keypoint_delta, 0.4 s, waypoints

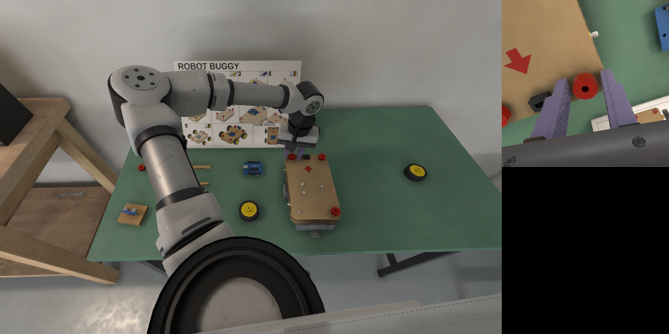R 136 553 443, 0 100 0, -99 0 16, 31. Base. Head -7 54. Camera 634, 0 81 58, 100 0 0

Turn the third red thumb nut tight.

R500499500486501544514501456 B500500500
